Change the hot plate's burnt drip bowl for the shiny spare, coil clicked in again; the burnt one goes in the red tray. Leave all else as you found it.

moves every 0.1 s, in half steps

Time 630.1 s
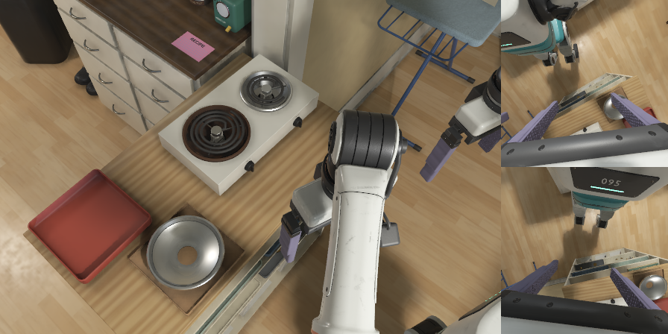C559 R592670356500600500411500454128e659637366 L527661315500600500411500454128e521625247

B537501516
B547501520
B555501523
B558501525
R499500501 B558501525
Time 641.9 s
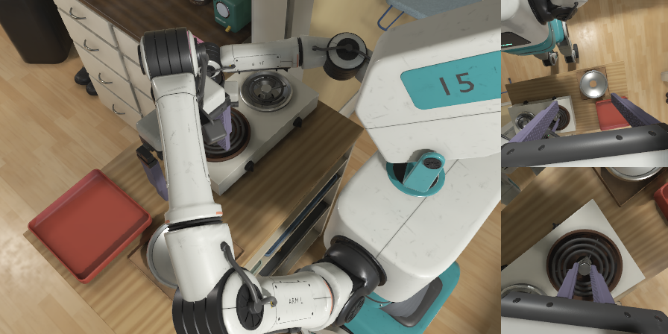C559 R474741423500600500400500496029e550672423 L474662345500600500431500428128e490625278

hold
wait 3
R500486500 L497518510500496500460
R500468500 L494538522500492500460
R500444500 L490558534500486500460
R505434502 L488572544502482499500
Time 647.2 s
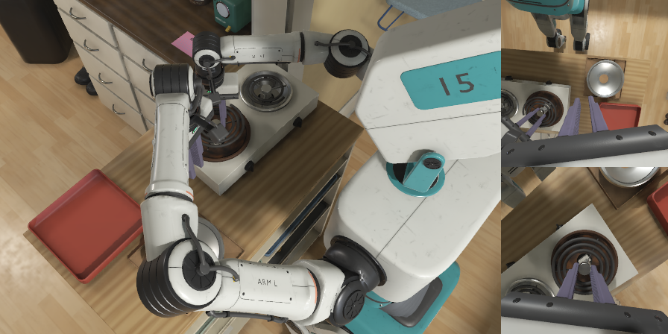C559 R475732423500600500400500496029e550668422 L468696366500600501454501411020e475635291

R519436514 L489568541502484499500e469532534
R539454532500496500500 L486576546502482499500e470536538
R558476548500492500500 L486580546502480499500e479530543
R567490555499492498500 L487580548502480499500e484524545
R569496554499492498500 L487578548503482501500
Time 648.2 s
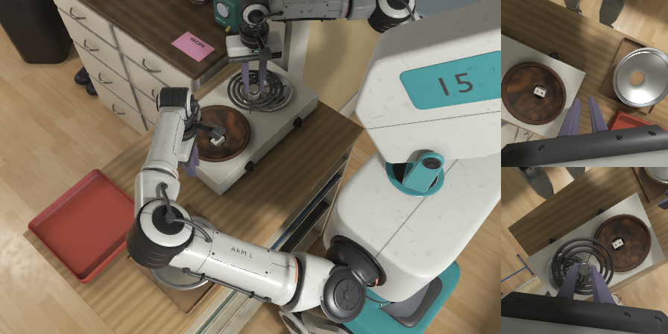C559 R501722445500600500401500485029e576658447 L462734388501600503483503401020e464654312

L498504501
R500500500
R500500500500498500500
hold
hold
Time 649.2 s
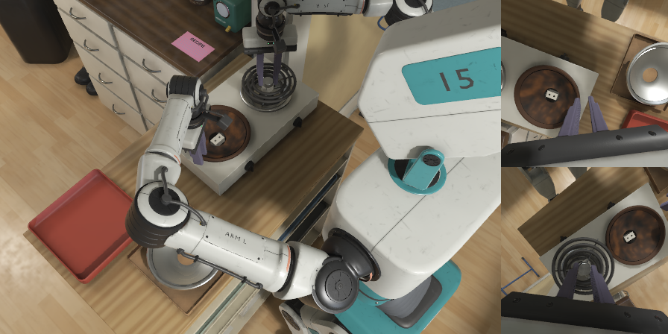C559 R512723452500600500400500493029e585658447 L467735399501600503475504403020e462655321

B500500475
L499500498
R495498496 L495500496
hold
hold
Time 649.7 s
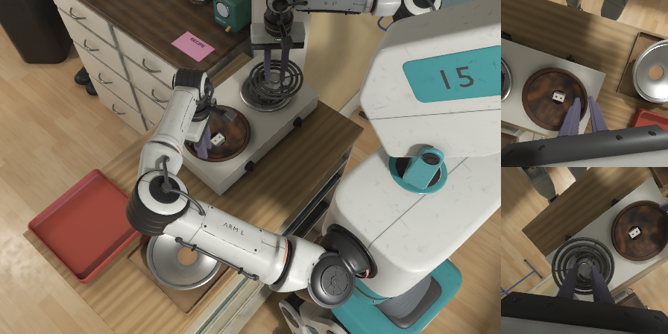C559 R515722454500600500400500496029e589658447 L468735402501600503472504404020e461655326

hold
hold
hold
L499516498
L501530497
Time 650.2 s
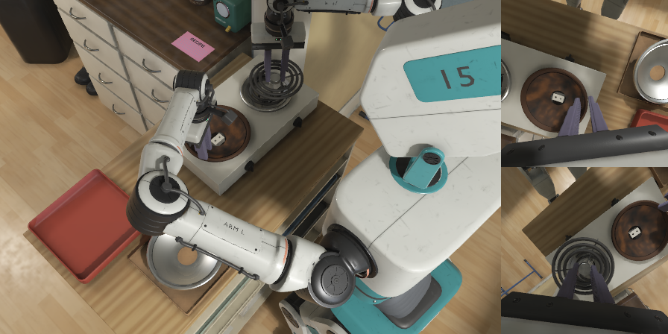C559 R515722454500600500400500496029e590658447 L468737402501600503472503404020e461655326

L501532497
L499526498
L500522500
L500520500
L500512500
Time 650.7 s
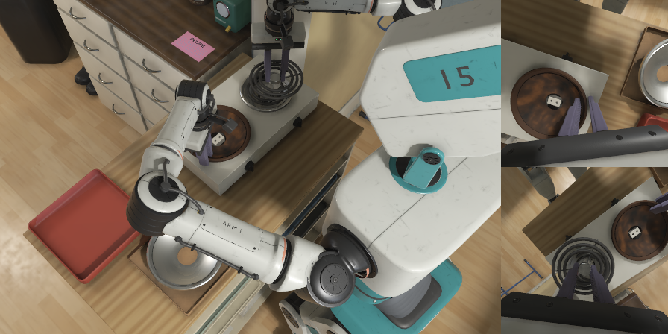C559 R515722454500600500400500496029e590658447 L468744402501600503472503404020e460658327

hold
hold
hold
L500502500500500500488
hold
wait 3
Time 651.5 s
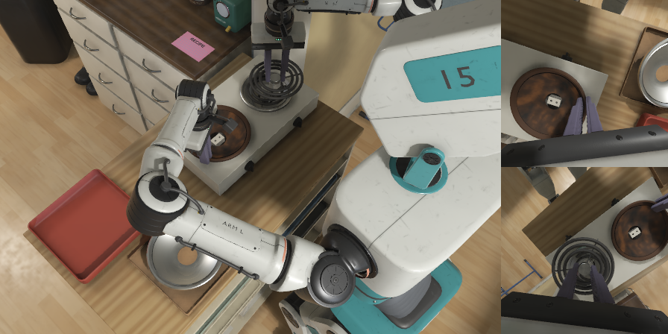C559 R515722454500600500400500496029e590658447 L468743402501600503472503404009e460658327

L501504502502500499497
L501502502
L501492502
L500480500
L498480496504500500500
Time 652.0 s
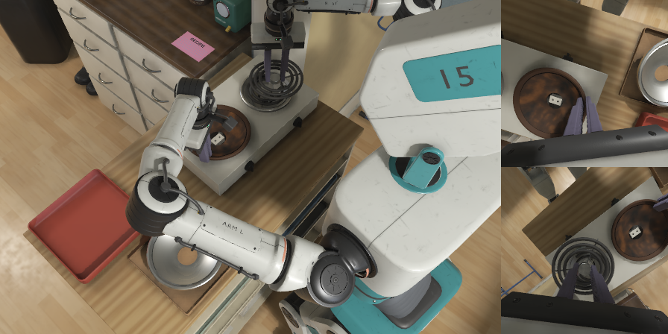C559 R515723454500600500400500496029e590658447 L468741402501600504472504404008e460657326

L497488490510500497500
L495496487513500495500
L497500486516500496500
L498502488514500497500e492500456
L499502489511500496508e498494467
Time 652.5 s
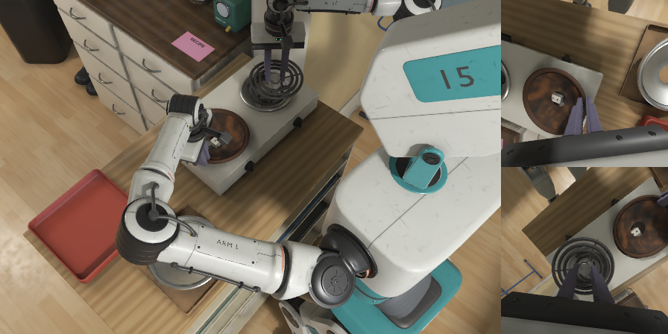C559 R515722454500600500400500496029e590658447 L467740398504598517473518405008e458657315

hold
L499500498
hold
hold
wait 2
L500502500506500499500
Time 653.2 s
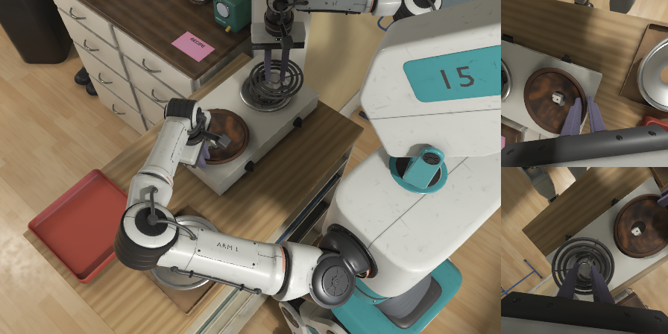C559 R515722454500600500400500496029e590658447 L467740398505598518473519406016e458657313

L501504502510500497500e497500479
L501506502513500495500e500496475
L501508502518500495500e500496470
L501506502514500497500e499498473
L501504502510500497500
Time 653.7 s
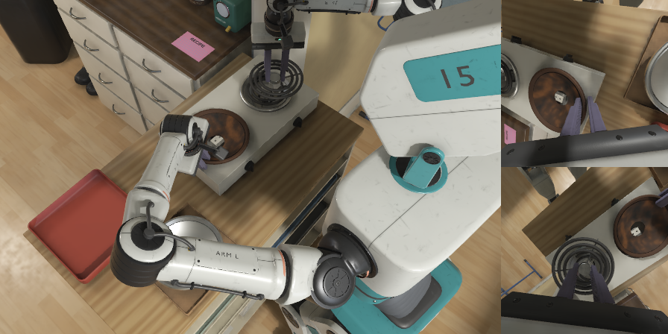C559 R515722454500600500400500496029e590658447 L468742399509595531474532409016e457657306

hold
L500502500502500499500e503496496
hold
L500504500500500500484
hold
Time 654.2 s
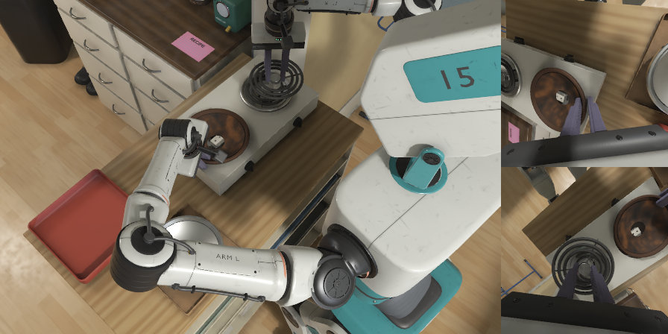C559 R515722454500600500400500496029e590658447 L468742399509594533474534410016e457656305

hold
hold
hold
hold
L501488497505500497500
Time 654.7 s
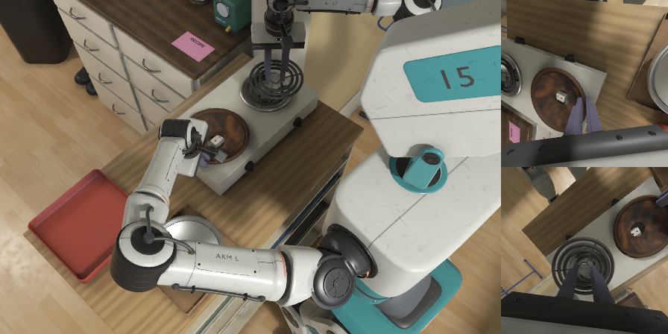C559 R515722454500600500400500496029e590658447 L468742399510594534474535410009e457657305

L500472496511500496500
L498458496516500496500
L499454498518500495500
L500460500518500495500
L499468498514500497500
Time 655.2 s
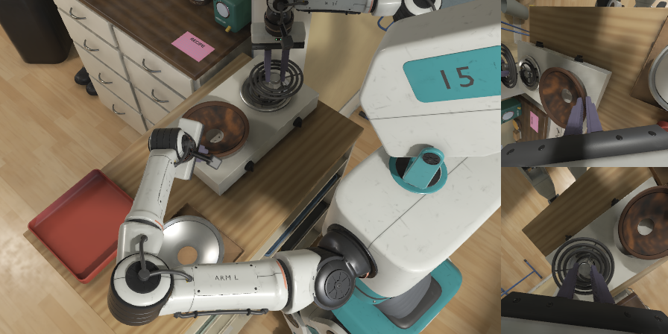C559 R515722454500600500400500496029e590658447 L467732398514587548476549416008e457659293

L499482498508500498500
L500492500
hold
hold
L483500486502498499500
L464502472502496499500
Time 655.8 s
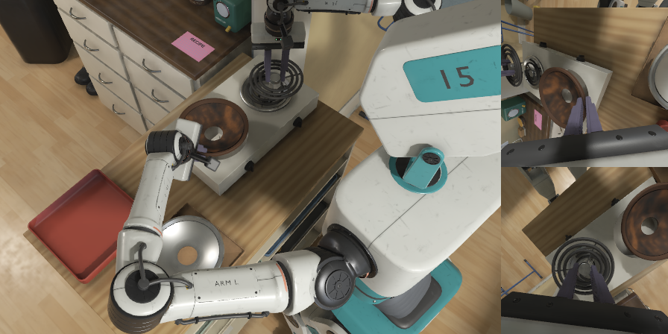C559 R515722454500600500400500496029e590658447 L466730397514586550477551417008e458661289

L447504458502494499500
L436504450500492500500
L433504448500492500500
L433504448500494500500
L432504446500494500500
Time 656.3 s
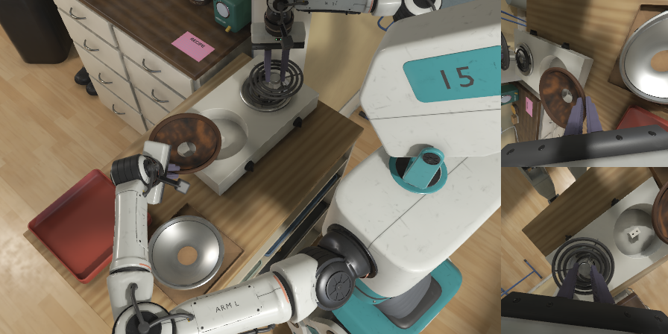C559 R515722454500600500400500496029e590658447 L449731383512585551482552417008e459669276

L430504447501492502500
L433504448501492502500
L432504446500492500500
L432504446502492499500
L433504448503492501500
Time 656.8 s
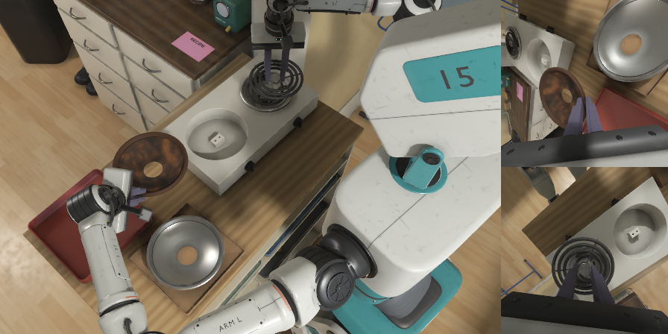C559 R515722454500600500400500496029e590658447 L430732368508585552488553416008e462676268

L433504448501492502500
L432504446500494500500
L430504447500494500500
L431504449500492500500e498508501
L433504448501492502500
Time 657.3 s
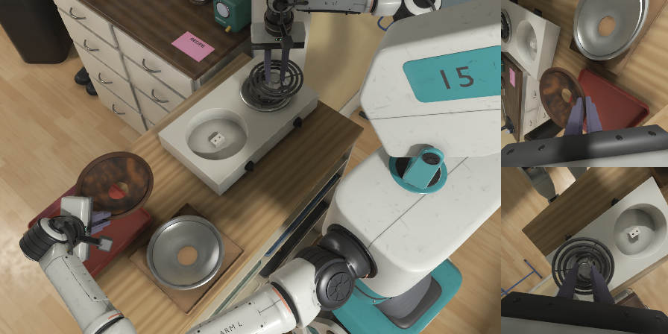C559 R515722454500600500400500496029e590658447 L410733353505584553494554416008e463678266

L433508448501492502500
L435518451500492500500
L444532455500492500500
L463540470
L481538485
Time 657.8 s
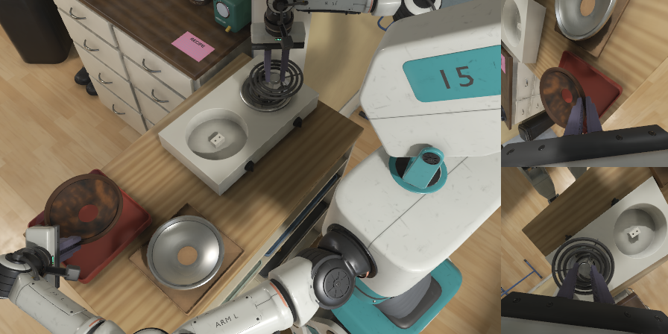C559 R515722454500600500400500496029e590658447 L395740341502584554499554416008e461678270

L493522495
hold
hold
hold
hold
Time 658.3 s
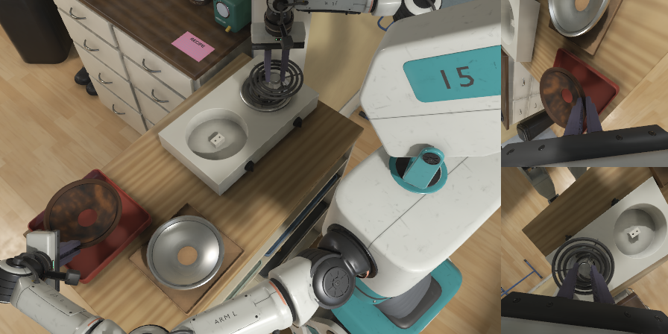C559 R515722454500600500400500496029e590658447 L394743340501584554499554416008e460678271

L499514503e498494505
L498530505e497492511
L499534503e498496508
L500532500e499506503
L500526500e497504506
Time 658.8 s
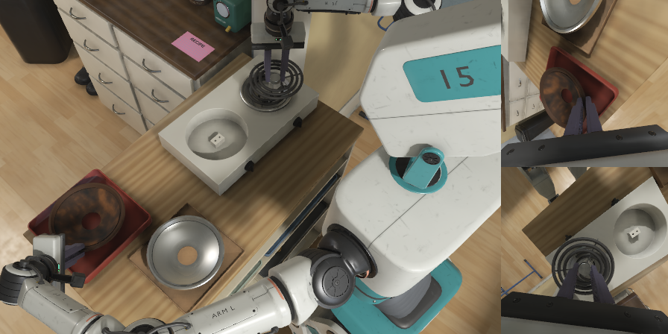C559 R515722454500600500400500496029e590658447 L394751341501584554499554416008e459677273

L499520498501500502514e497500504
L500510500501500502510
hold
hold
hold
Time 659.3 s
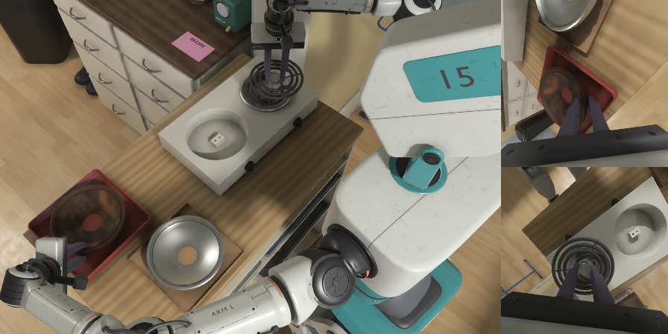C559 R515722454500600500400500496029e590658447 L394753341501584554499554416022e459677273

hold
hold
hold
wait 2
L500482488
L502462474500500500508
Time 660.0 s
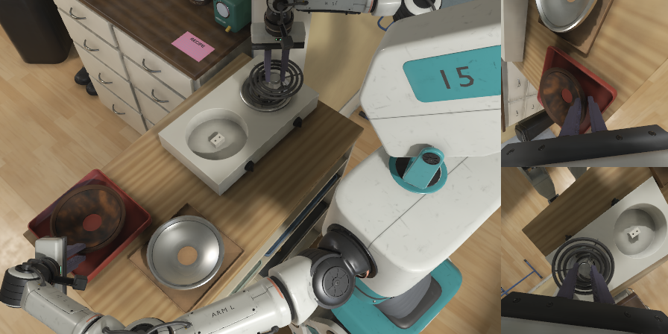C559 R515723454500600500400500496029e590658447 L394752340501584554498554416018e460677272

L513446461500502500500
L530444451499504498500
L558462452501508497500
L583484459502512499500e549598432
L592496464500514500500e552606449
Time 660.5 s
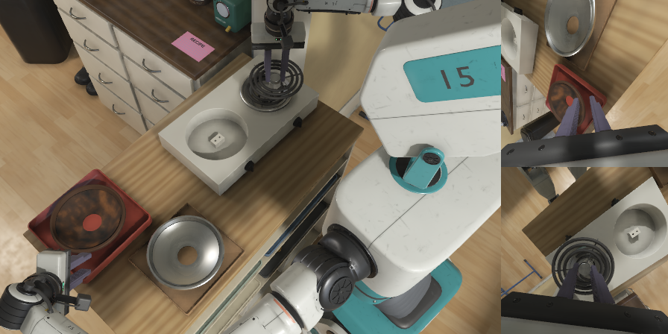C559 R515722454500600500400500496029e590658447 L406741328504584555494555417026e469692256

L595500462499514498500e554592461
L596500463499514498500e553574469
L595500462499514498500e555562472
L596500463499514498500e556554477
L597500465499514498500e556546478
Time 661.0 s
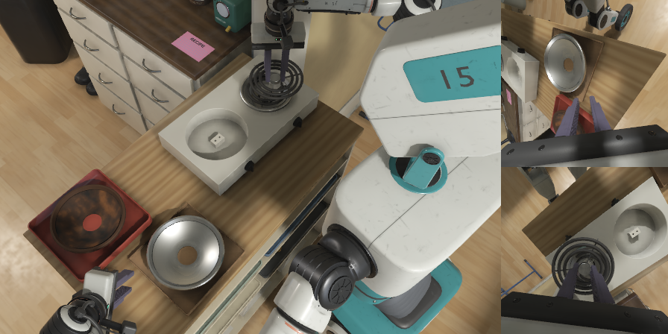C559 R515722454500600500400500496029e590658447 L432740318509584554484554418026e485713247

L595506469501514497500e559530475
L585512476501514497500e558514473
L560522492e541508482
L535526506
L515518506499502498500
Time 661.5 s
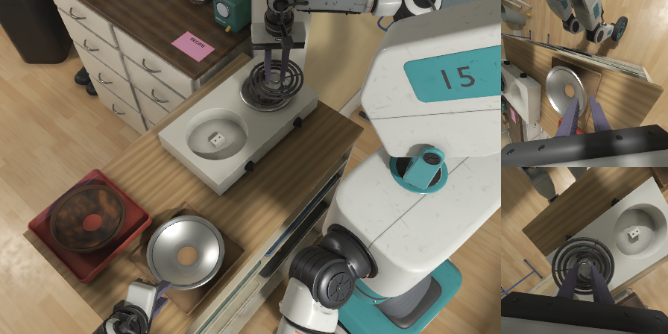C559 R515723454500600500400500496029e590658447 L450745314514584553477555419026e499719242

hold
hold
hold
L504512507
L505524513
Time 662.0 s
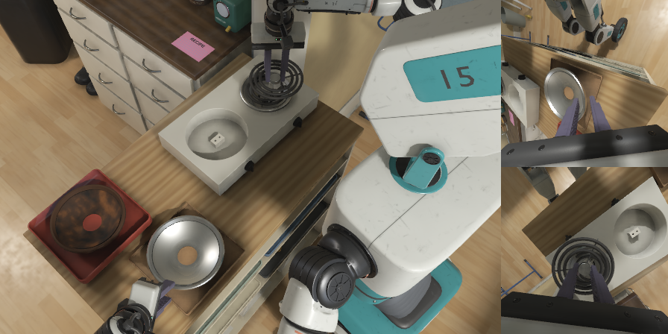C559 R515722454500600500400500496029e590658447 L451747316515584552477554419026e499720242

L504526516
L506526515
L506524515
L504520511
L501512506
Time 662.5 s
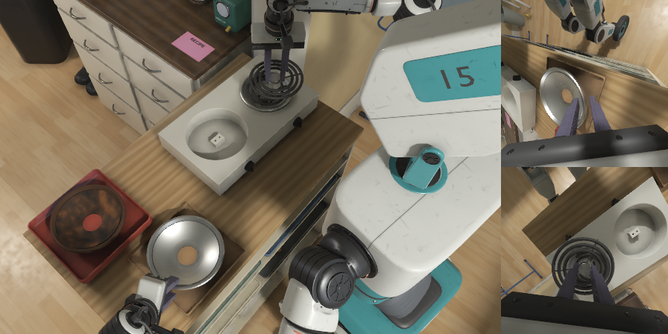C559 R515722454500600500400500496029e590658447 L452754319515584552477554419026e500721243

hold
hold
L500498500500500500474
hold
L500500500
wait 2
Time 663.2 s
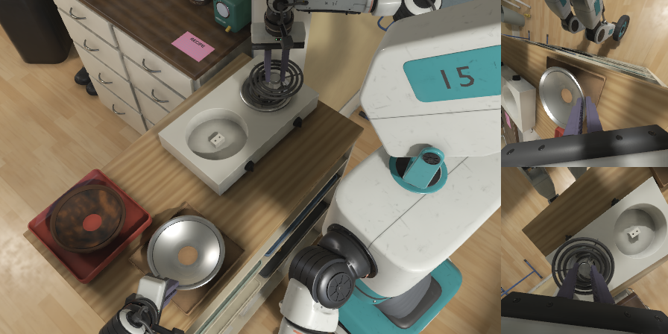C559 R515722454500600500400500496029e590658447 L452754320515584552477554419008e500721243

hold
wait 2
L502478504
L503454510
L503430519498500501500
L505416529
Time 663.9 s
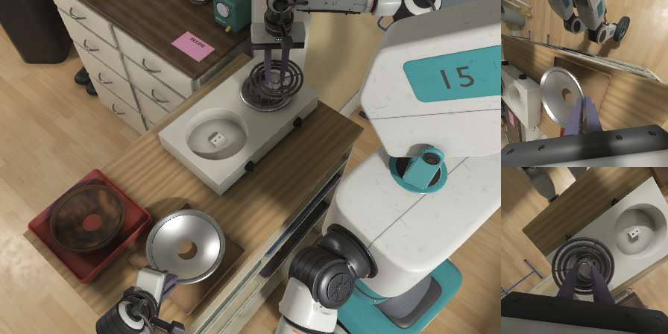C559 R515722454500600500400500496029e590658447 L453744322514585551477553419008e496719243

L510422552
L515440574
L518466588500502500500e443444517
L519486597
L521496600
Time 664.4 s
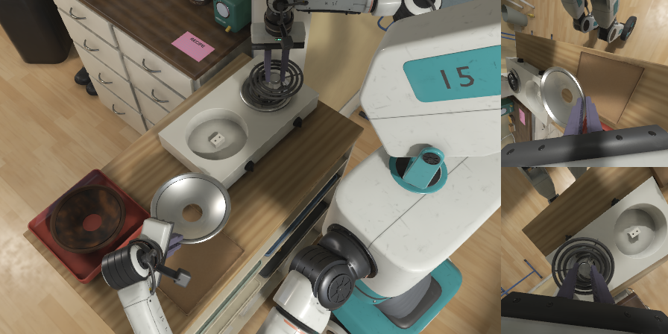C559 R515722454500600500400500496029e590658447 L457731342514586550476552418008e480704249

L521496600
L518496600
L518498600
L519498601
L519496601
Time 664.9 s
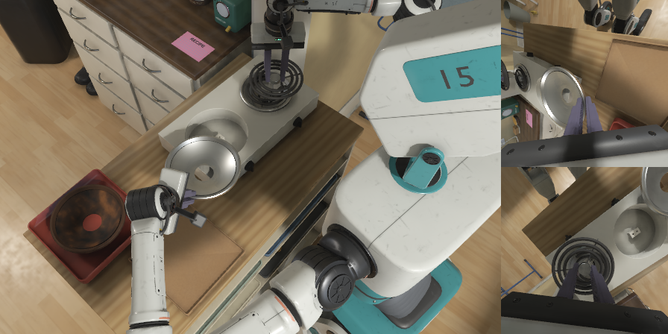C559 R515722454500600500400500496029e590658447 L462731370515586550476552418008e464680263

L519496601e465422585
L518498600
L519504597
L517508589
L510518565
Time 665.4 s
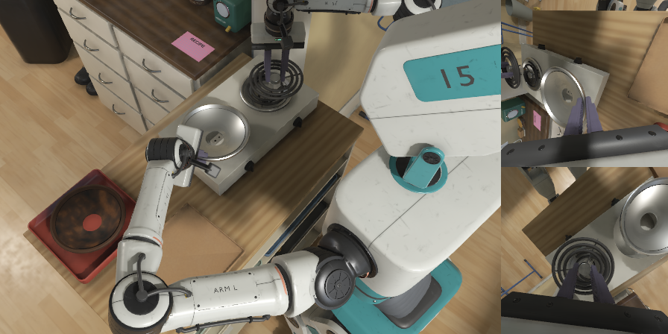C559 R515723454500600500400500496029e590658447 L468731397515586550476552418008e457662289

L504524537e500482541
L500516513e502488517
L497504504e501496502
hold
hold
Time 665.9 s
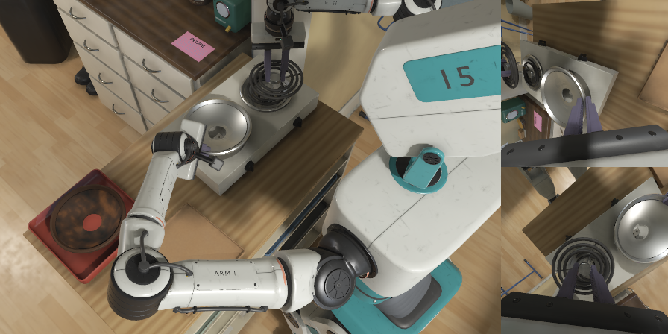C559 R515722454500600500400500496029e590658447 L469735402514585551476553418008e457659295

hold
L500498500502500499500
L500504500504500498500
L497514499504500495500
L497520499e500500504
L498518501497498499500
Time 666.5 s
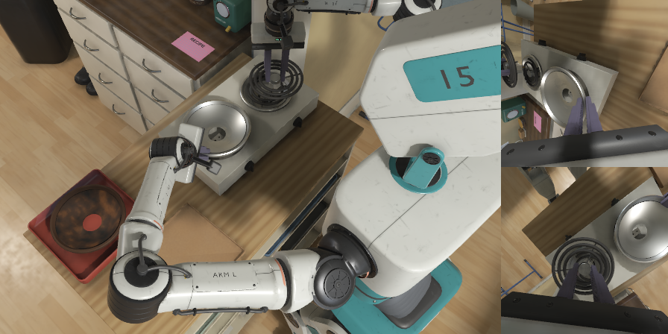C559 R515722454500600500400500496029e590658447 L468738402517584552478555419008e457660295

L500514500493498504500
L500514500490500503500
L500512500492502502515
L500506500496500502510
hold
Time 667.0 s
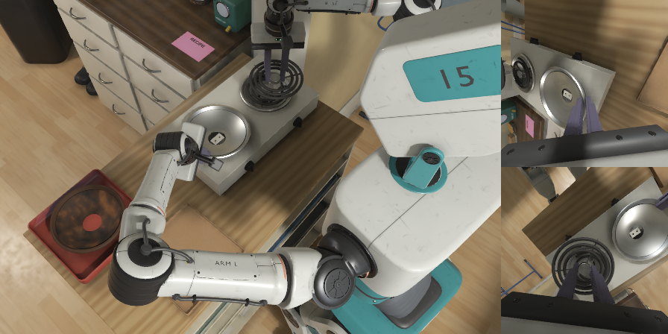C559 R515722454500600500400500496029e590658447 L468741402514587547477549416008e457657300

hold
hold
hold
L499490494
L496472484
